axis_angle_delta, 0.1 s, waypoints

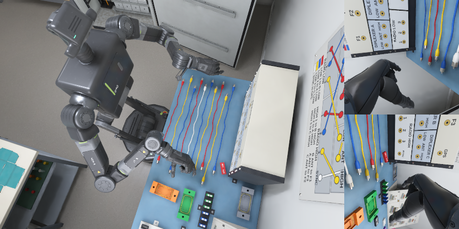R 451 -300 161, 30 -70 -64, 92 40 0, 60, tips 15 -6 125, 15 94 126, 6 43 74, -10 40 66, -21 39 59. L 451 280 161, 31 70 -64, -92 40 0, 63, tips 15 6 125, 15 -99 125, 6 -44 75, -10 -40 66, -22 -39 60. Base. Camera 529 -346 1150, -21 29 -93, 95 29 -12

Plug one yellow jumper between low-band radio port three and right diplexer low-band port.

right position: 5.6 0.3 -1.3; rotation: 0.01 0.00 -1.00 15.6; gripper: 3.3; thumb: 0.0 1.9 0.0; index: 0.0 -1.9 0.0; middle: 0.0 0.0 0.0; ring: 0.0 0.0 0.0; little: 0.1 0.0 0.0
left position: 5.6 -7.3 -1.1; rotation: 0.00 0.01 1.00 13.3; gripper: 3.5; thumb: 0.0 -1.9 0.0; index: 0.0 2.1 0.0; middle: 0.0 0.0 0.0; ring: 0.0 0.0 0.1; little: 0.0 0.0 0.0
base: 0.0 0.0 0.0
